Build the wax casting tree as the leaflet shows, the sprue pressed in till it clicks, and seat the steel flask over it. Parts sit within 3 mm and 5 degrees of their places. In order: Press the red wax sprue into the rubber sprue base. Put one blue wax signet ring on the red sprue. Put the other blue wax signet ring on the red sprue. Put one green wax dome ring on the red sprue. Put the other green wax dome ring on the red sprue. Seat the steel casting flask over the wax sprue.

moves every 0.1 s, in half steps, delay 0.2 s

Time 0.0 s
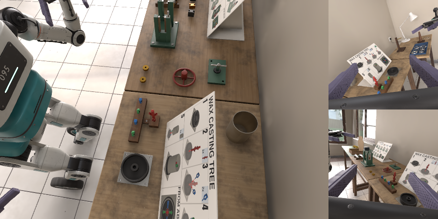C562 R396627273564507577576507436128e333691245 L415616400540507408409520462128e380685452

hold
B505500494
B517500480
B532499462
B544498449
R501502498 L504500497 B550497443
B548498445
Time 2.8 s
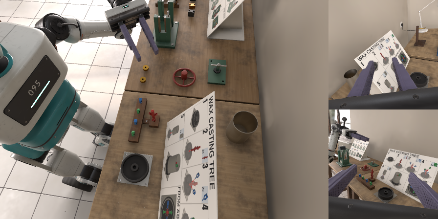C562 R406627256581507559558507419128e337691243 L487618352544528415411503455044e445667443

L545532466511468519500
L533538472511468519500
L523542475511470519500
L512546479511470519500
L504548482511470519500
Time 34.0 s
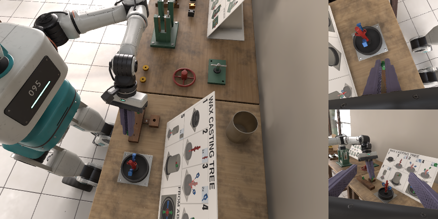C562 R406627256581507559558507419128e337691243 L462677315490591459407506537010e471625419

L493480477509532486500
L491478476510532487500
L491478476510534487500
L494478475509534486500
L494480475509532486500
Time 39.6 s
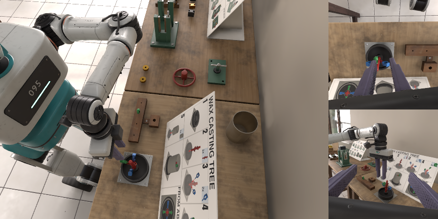C562 R406627256581507559558507419128e337692243 L460667296506600493498507600032e469610375

L507508541490470517500e513518570
L505512542490470517500e509516570
L504512544490470517500
L505514542489470515500
L505514540489470515500
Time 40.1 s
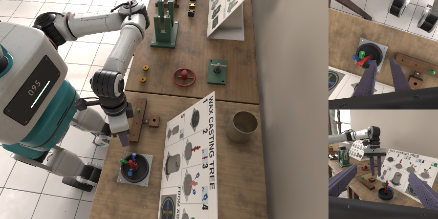C562 R406627256581507559558507419128e337691243 L461669308495598482468516593032e473615394

L505514540490470517500
L505514540490470517500
L505514542488470516500
L505514542488470516500
L507512541491470515500
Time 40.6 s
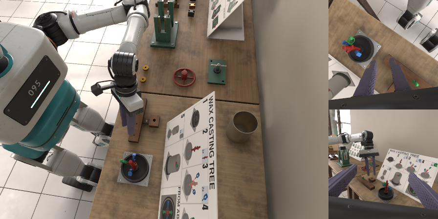C562 R406627256581507559558507419128e337691243 L463673319487594468439518577032e472622415

L507512541491470515500
L507514541488470516500
L507514541488470516500
L507514541491472515500
L507512541491472515500
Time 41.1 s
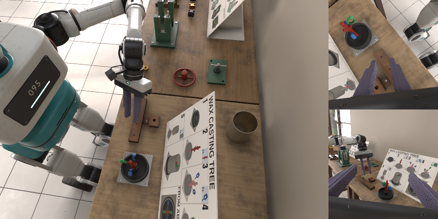C562 R406627256581507559558507419128e337691243 L464677331485587453417515554032e464629436

L509512542488470516500
L509514542488470516500
L507516537491472515500
L506520525493478510500
L503526512495486506500
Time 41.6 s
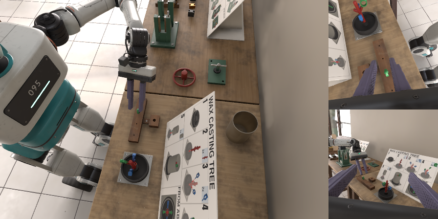C562 R406627256581507559558507419128e337691243 L467680343488579440404505527032e449633453

L500532500498494504500
L498532490499498502500
L499526488
L499518493
hold
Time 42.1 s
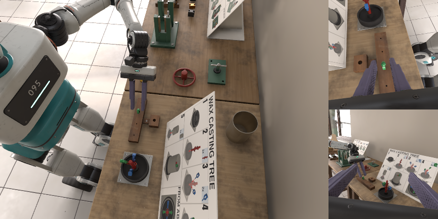C562 R406627256581507559558507419128e337691243 L467688345490576435401500515032e444634458

hold
hold
hold
L501500503503500499468
hold
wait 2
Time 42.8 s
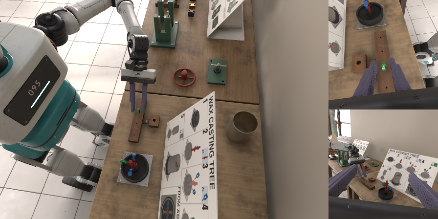C562 R406627256581507559558507419128e337691243 L467690344490576436401500515032e445635457

hold
hold
hold
L500492500
L499482497
L499470497
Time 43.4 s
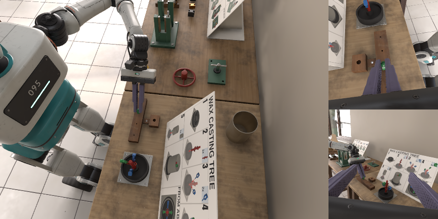C562 R406627256581507559558507419128e337691243 L467690344490577436401500515010e445635457

L500460496500498500500
L504462486503490504500e512486493
L507468475506482505500e528482478
L510478465510476507500e539488465
L510484456511470510500e547488456
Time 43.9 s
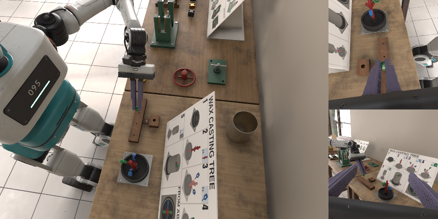C562 R406627256581507559558507419128e337691243 L468681342493577437400498509010e446633456

Re500500500 L511486454511466510500e551486444
L512486455514464509500
L512484455514466509500
L511488454514466509500
L511486454511466510500
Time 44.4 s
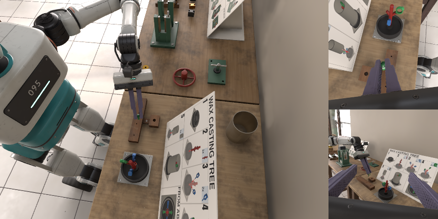C562 R406627256581507559558507419128e337691243 L471676330503584446403491479010e459629442

L511486454511466510500
L510486456514466509500
L510484456514466509500
L510484456512466508500
L508486455512466508500
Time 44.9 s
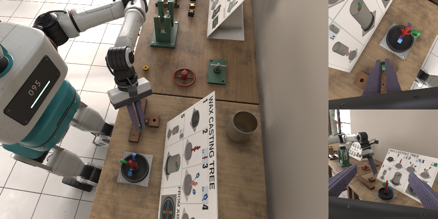C562 R406627256581507559558507419128e337691243 L474672317511591460416487448010e470622421

L508486455512466508500
L507486457513466510500
L507486457513466510500
L509490458512466508500
L509496458512468508500
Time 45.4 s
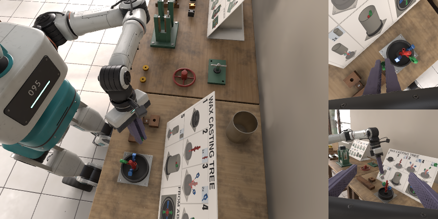C562 R406627256581507559558507419128e337691243 L476668305512596476439488422010e473614398

L509500458512468508500
L509502458512466508500
L508504460512466508500
L506508463510470507500
L502510468508474506500
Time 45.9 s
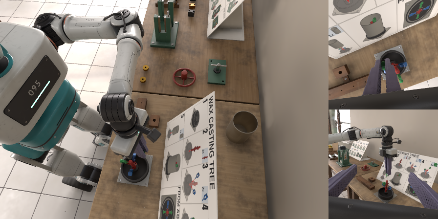C562 R406627256581507559558507419128e337691243 L478668293509599492469495405010e470610376

L494516480507484503500
L489518490504492502500
L489516499
L493510501
L497506501
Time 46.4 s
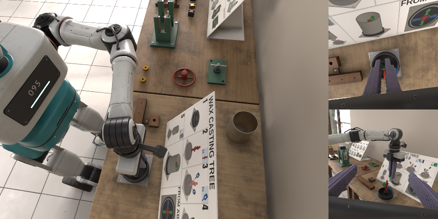C562 R406627256581507559558507419128e337691243 L477671287505600500486501401010e465612362

hold
L500500500
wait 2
L498500499
L496500498501500498500
L496502500
L496504500
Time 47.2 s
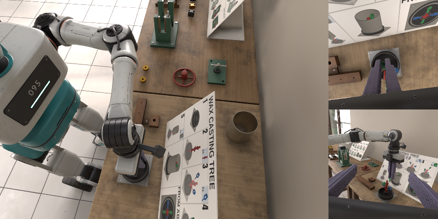C562 R406627256581507559558507419128e337691243 L476673288505600500485500401010e465612362

L494506499
L493508501
L495508502
L495506502
L495506502
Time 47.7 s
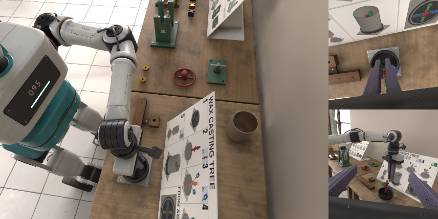C562 R406627256581507559558507419128e337691243 L475674287506600500485501401010e465613362

L496506500
L497506501
hold
hold
L500502500500500500522
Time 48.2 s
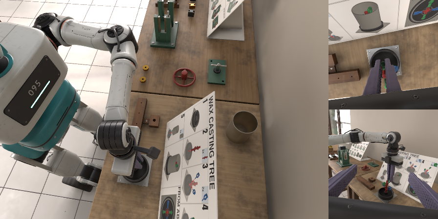C562 R406627256581507559558507419128e337691243 L474675288506600500485501401010e465613363

hold
hold
hold
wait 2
L500494500
L500486500
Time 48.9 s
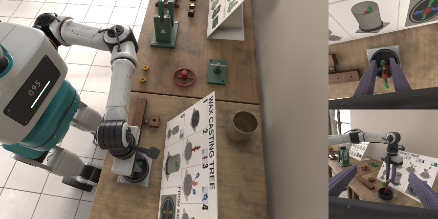C562 R406627256581507559558507419128e337691243 L474676288506600500485501401032e465613363

L497470501
L499454502
L506448512499502497540
L516456527496506494540
L532468550494512490540
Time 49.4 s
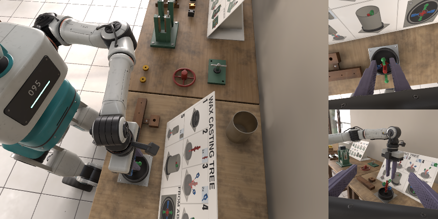C562 R406627256581507559558507419128e337691243 L474668288507600499485500401032e465610363

L545480570491518487540
L552488582490520484540
L553492585490520484540e519498615
L553492585490520484525
L554492587490520484500
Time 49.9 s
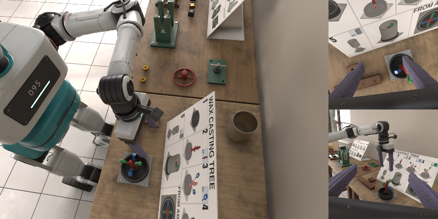C562 R406627256581507559558507419128e337691243 L484661305518598489471495405105e470606383

L554492587490520484500
L555490586490520484500
L554490583490520484500
L554492583491520482500
L555496575489520481500
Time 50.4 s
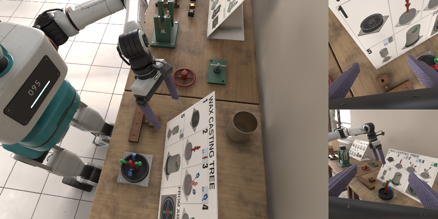C562 R406627256581507559558507419128e337691243 L500658329530592474451491413119e470610417

L561500562487522481500
L566506553487524481500
L568508548488524479500
L570508544488524479500
L569510541486524478500e469522538
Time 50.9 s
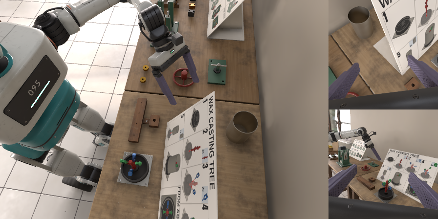C562 R406627256581507559558507419128e337691243 L516658348538581456432493427119e460620441

L570510535487524481500
L569510523489520481500
L569512495492514485500
L570514464495508491500
L569516442497504496500
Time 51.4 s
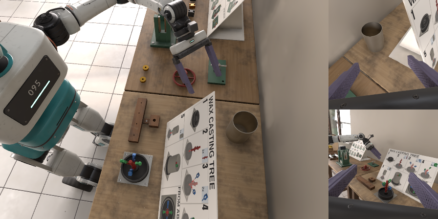C562 R406627256581507559558507419128e337691243 L536661356541568439418499443119e454627449

L570518431
L567516428501500498500
L565516429
L555512440
L538508458
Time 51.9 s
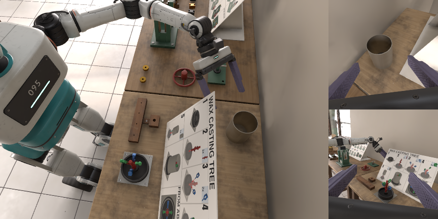C562 R406627256581507559558507419128e337691243 L555665340540566436415500447119e467630430

L520502476
L507500490
hold
L500500500
hold
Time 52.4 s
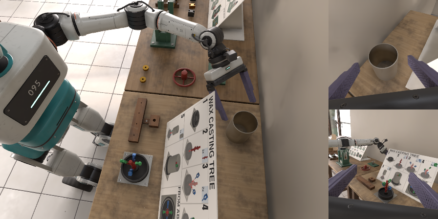C562 R406627256581507559558507419128e337691243 L562667332540565436416500446119e472631415

L503502499
L505508494
L509518486
L513528477
L515536472
L519542469
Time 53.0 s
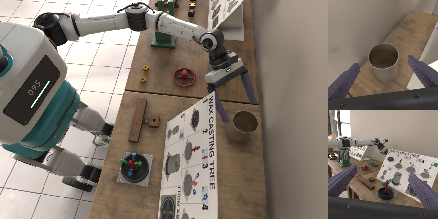C562 R406627256581507559558507419128e337691243 L563669330541565436416500446119e473632413

L521540470
L521536470
L516530476
L509522485
L506512492
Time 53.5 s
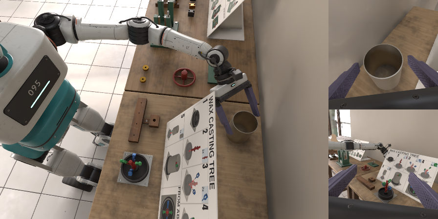C562 R406627256581507559558507419128e337691243 L569680322540565436416500447119e474636399

hold
hold
L499500502500500500460
L499500502500500500460
L500500500500500500460
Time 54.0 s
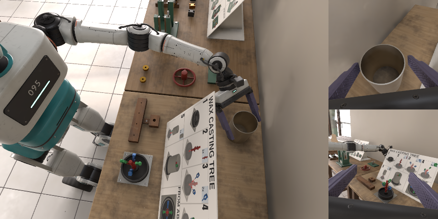C562 R406627256581507559558507419128e337691243 L570683320541565436416500446119e474637393

L500500500500500500471
hold
hold
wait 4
L500488509
L499478522
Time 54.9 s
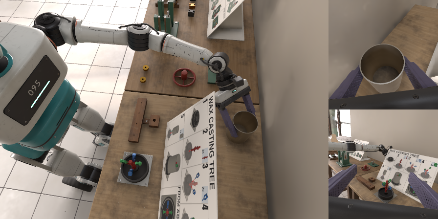C562 R406627256581507559558507419128e337691243 L570683320541565436416500446088e474637394

L491462542500500500500
L480452561
L468456578
L456464583
L446466576
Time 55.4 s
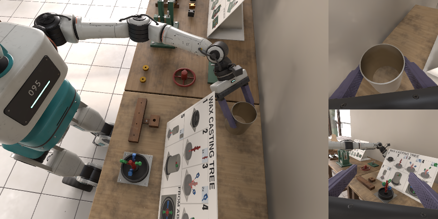C562 R406627256581507559558507419128e337691243 L568676329541566437416500446088e474635406

L438464561e460482598
L423462541
L411460524
L406460516
L403458514
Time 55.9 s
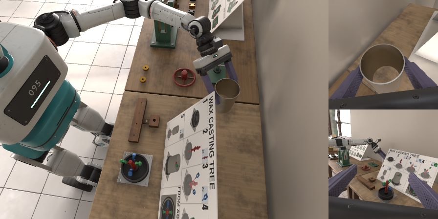C562 R406627256581507559558507419128e337691243 L552668347541566437416500446088e464631435

L401458513
L402456511
L405458510
L406460507
L412466489
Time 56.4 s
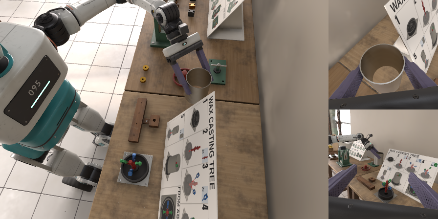C562 R406627256581507559558507419128e337691243 L525657352541566437416500446088e451627452

L421472470
L434480442e515482487
L445488421
L448490409
L448492409
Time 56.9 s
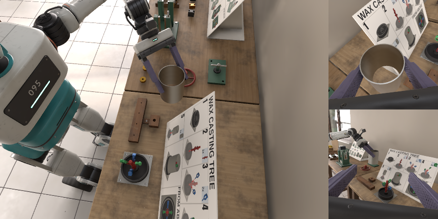C562 R406627256581507559558507419128e337691243 L503650346541566437416500446088e446624456

L450492410
L450492410
L450492408
L448492409e544474406
L450492410e537474403
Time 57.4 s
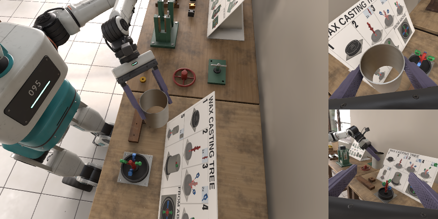C562 R406627256581507559558507419128e337691243 L489649321541566437416500446088e462619437

L450492410e530478399
L451494413e520478397
L452496418e512480404
L462500436e505488423
L474506457e502494450
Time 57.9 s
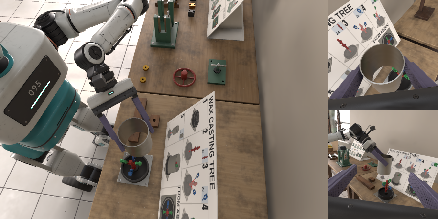C562 R406627256581507559558507419128e337691243 L475647296541566437416500446088e472613408

L488508479
L496508494
hold
L499500502
hold
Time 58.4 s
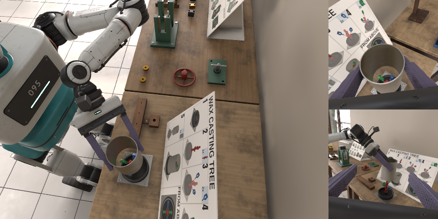C562 R406627256581507559558507419128e337691243 L469649285541566437416500446088e473611396

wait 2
L499500502
L498504504498500499500
L498512504
L498520504
L496532503
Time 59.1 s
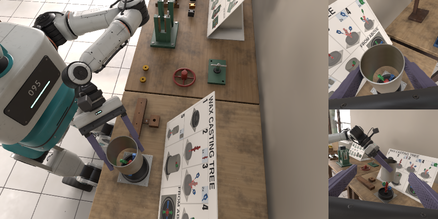C562 R406627256581507559558507419128e337691243 L469651285541565436416500446088e473612396

L497542501
L500546500
L500546500
L499548502
L497546501e501522498
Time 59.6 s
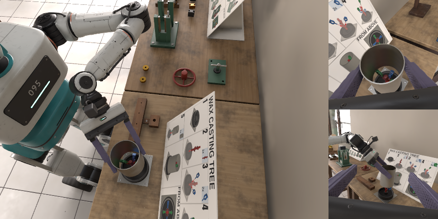C562 R406627256581507559558507419128e337691243 L469662285541565436416500446088e474618396

Re500500500 L499542502
L499536502
L499522502
L500512500
hold
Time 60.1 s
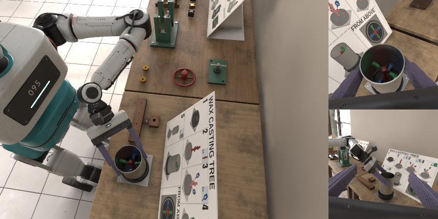C562 R406627256581507559558507419128e337691243 L469674286541565436416500446088e474625396

hold
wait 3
L497500501
L497504501499500497500
L498508499
L500510500
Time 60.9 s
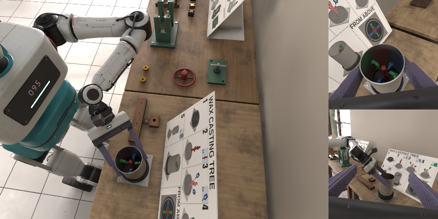C562 R406627256581507559558507419128e337691243 L469675285541565436416500446088e474627396

L500512500
L499512502
L499510502
L500508500
L500504500
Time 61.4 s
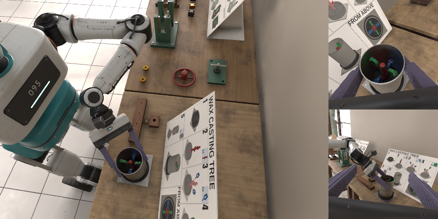C562 R406627256581507559558507419128e337691243 L469679285541565436416501446088e474629395

hold
hold
L500498500500500500500
hold
hold
hold
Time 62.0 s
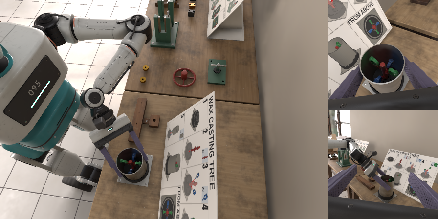C562 R406627256581507559558507419128e337691243 L469679285541565436416500446088e474630396

L500500500500500500528
hold
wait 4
L499498502
L495492506
L492478512
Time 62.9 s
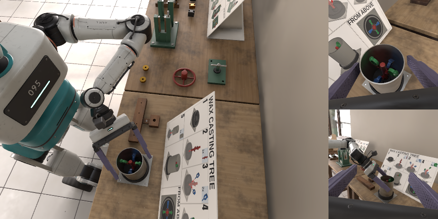C562 R406627256581507559558507419128e337691243 L469679285541565436416500446116e474630396

L487456518
L483438527
L481430531e496448522
L481428531
L480432528
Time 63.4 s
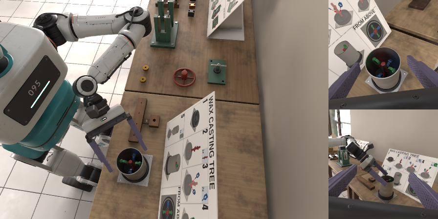C562 R406627256581507559558507419128e337691243 L465668291541565436416500446116e474625399

L484442525
L488460516
L494478508
L498492504
hold
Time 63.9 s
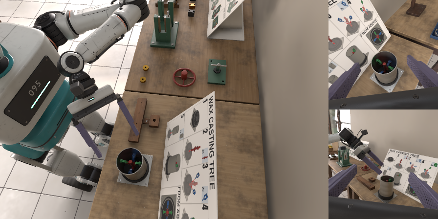C562 R406627256581507559558507419128e337692243 L461653297541565436416500446116e473614404

hold
hold
hold
hold
hold
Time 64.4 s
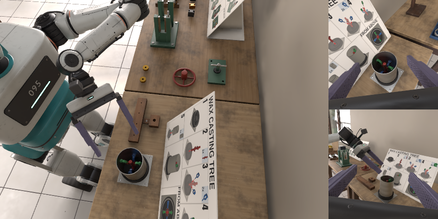C562 R406627256581507559558507419128e337692243 L461652297541565436416500446116e473613404

hold
hold
hold
